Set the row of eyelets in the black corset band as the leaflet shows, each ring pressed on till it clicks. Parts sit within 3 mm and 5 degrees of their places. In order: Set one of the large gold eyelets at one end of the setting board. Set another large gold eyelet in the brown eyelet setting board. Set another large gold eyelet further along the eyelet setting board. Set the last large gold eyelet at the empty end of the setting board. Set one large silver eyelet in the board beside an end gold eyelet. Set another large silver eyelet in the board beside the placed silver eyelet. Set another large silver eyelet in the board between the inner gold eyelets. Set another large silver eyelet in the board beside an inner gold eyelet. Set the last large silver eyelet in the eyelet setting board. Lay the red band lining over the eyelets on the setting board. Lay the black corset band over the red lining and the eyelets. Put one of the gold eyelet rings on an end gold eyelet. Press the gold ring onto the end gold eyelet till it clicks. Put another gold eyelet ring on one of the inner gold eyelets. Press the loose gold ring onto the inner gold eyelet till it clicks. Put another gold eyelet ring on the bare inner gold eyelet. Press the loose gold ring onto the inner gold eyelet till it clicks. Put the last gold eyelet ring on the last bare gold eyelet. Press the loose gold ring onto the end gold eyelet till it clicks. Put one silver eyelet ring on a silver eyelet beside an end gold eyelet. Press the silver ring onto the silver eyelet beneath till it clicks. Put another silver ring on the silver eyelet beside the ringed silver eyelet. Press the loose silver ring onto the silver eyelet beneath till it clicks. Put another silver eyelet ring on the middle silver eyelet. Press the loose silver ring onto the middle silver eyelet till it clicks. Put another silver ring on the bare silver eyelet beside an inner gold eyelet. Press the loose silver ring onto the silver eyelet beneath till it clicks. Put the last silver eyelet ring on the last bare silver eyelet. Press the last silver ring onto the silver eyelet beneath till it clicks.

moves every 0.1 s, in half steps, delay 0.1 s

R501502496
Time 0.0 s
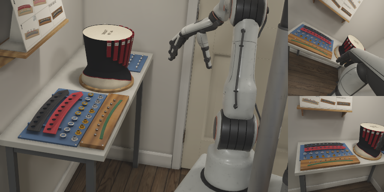C527 R562678690500600500411500546136t521485675i530648677m506649678r482650673l460647646e586591573

B505499500
B518496500
B533493500
B543489497
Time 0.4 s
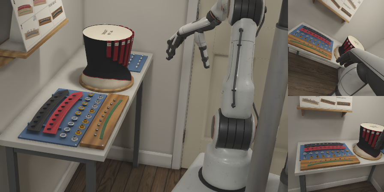C527 R558678692500600500411500545136t521484675i530648677m506649678r482650673l460647646e584591574

B542488496
B530492499
hold
hold
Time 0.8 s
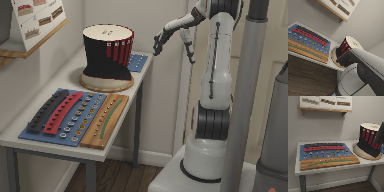C527 R546678703501600500411501545136t521484675i530649677m506649678r482650673l460647646e571592587

hold
hold
hold
hold
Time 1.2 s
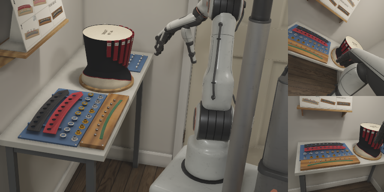C527 R547678702500600500411500546136t521484675i530649677m506649678r482650673l460647646e572592586

hold
hold
hold
R501502496
Ri498500500m500486500r500495501
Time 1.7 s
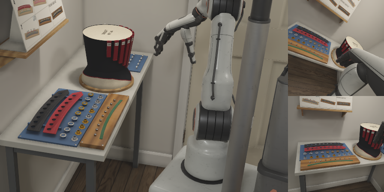C527 R547678702500600500411500546136t521484675i530649677m506649678r482650673l460647646e572592585

R501500496i495500500m500451489r500467498l502482507
Ri493500499m502423457r502420471l506440504
Ri494500499m503436437r503419436l510414471
Rm503469450r502453431l507436435
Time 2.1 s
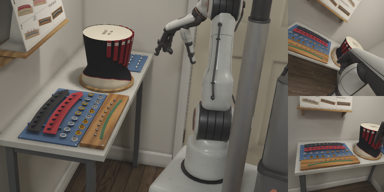C527 R547678702500600500411500546107t521484675i524648676m506578648r484583656l465600653e571592585

Rr502489456l503474442
Rm500498490l500500474
Rm500500493r500501495l501500495
Rr500500497l501500497
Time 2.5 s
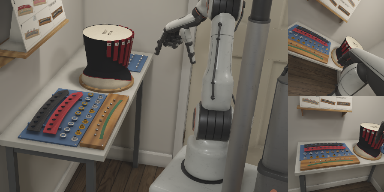C527 R547678702500600500411500546099t521484675i522648676m508562608r486557596l469555589e572592585

Rr500500498l501500497
hold
Rl500501498
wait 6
R492500490500502500500t500505501i500488502
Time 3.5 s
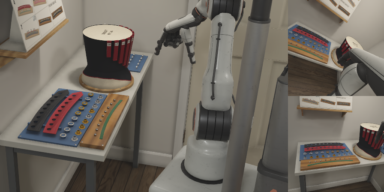C527 R547678702500600500411500546100t521484675i522648676m508562606r486557594l470556585e571592585

R479502481500506500500t500510501i500482502
R456504468500512500500t500512501i500483501
R436506455500516500500t500513500i500487500
R419506441502520501500t500512500i500487500
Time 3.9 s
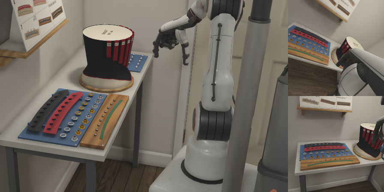C527 R540679698500600500414500551078t522496677i522629678m508562606r486557594l470556585e570590581

R413508432503522499500t500512500i500487500
R411508428501524498500t500513500i500487494
R411508428500524500500t500512500i500488486
R411508428502524501500t500510499i502488480
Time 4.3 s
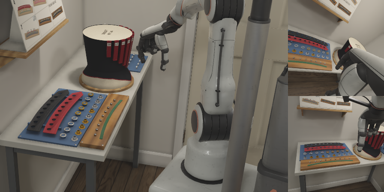C527 R520681685501600500424501565052t522513677i522610674m508562606r486557594l470556585e568587566

R411510428502524501500t500509494i502490486
R417508433501524503500t500510486i502490494
R423508439501522503500t500509484i501490499
R425506443499520502500t501508485i501489500
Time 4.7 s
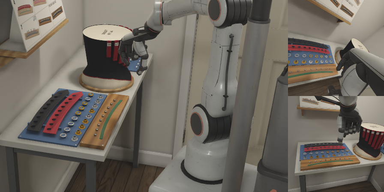C527 R501683671501600500437500578031t522527666i524596657m508562605r486557594l470556585e570587555

R424506445499520502500t502510492i501494500
R426508446500520500500t502510496i501495500
R422510443500520500500t501508499
R419508441499522502500t501505499
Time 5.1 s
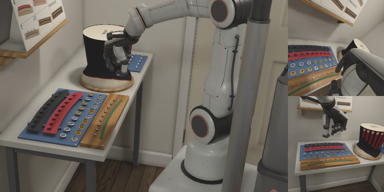C527 R484684660501600500449500586014t524539655i525587657m508562605r486557594l470556585e571587554

R417508440499522502500
R413510435502524501500t500503500
R417510437502522501500t500503500
R428508442499520502500t500504500
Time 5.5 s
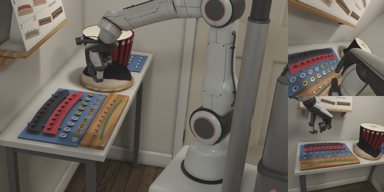C527 R465686648501600501464499593009t525543655i526586657m508562605r486557594l470556585e566587559

R448506456499514502500t500502499i500497498l500500499
R469504470499508502500t500501500i500500499
R487502484t500501500
Rl501500500
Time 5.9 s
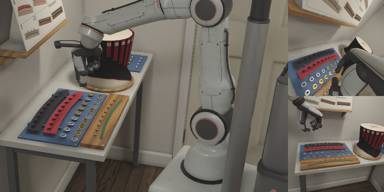C527 R454687640500600501474499596006t525546654i526586656m508562605r486557594l469556584e558588562

R502500497500500500500
Ri499500500
hold
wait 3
R503502492
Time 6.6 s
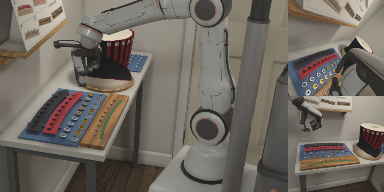C527 R454687640500600500474500596006t525547654i525586656m508562605r486557594l470556584e558588562

hold
Ri501500500
hold
hold
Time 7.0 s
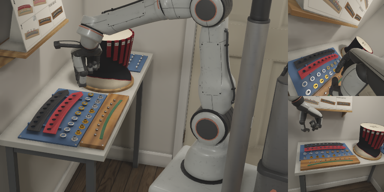C527 R454687640500600500474500596006t525547654i526587656m508562605r486557594l470556584e558588561

R501504496
R501512496i499500500e476516515
R501522496e476528515
R502534494e476540515
R501542496e476544515
